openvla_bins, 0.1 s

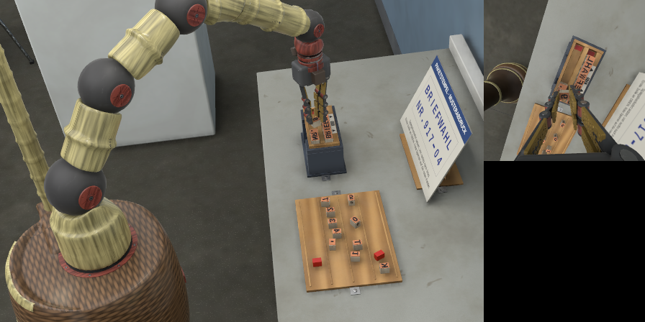R 199 -126 1998, 13 76 64, 89 -37 27, 21. Camera 1385, -13 -75 -64

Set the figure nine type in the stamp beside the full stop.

127 128 133 131 145 141 26
